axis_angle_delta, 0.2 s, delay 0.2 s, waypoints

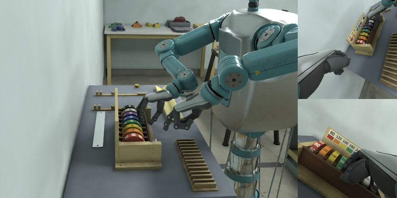R 432 62 95, 33 21 -92, 94 2 35, 20, tips 15 29 125, 24 65 126, 6 64 126. L 350 424 204, 0 0 -100, -88 48 0, 0, tips 35 -81 95, 29 -116 118, 5 -39 72. Base. Camera 531 1236 601, -8 -94 -34, -100 8 3

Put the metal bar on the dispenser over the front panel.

right position: 0.0 0.0 0.1; rotation: -0.20 0.98 -0.09 0.5; thumb: 0.0 0.0 0.0; index: 0.0 0.1 0.0; middle: 0.0 0.0 0.0
left position: 0.0 0.0 0.0; rotation: 0.30 0.81 -0.51 0.2; thumb: -0.2 0.2 -0.1; index: 0.0 0.6 0.3; middle: 0.0 0.0 -0.6
base: 0.0 0.1 0.0
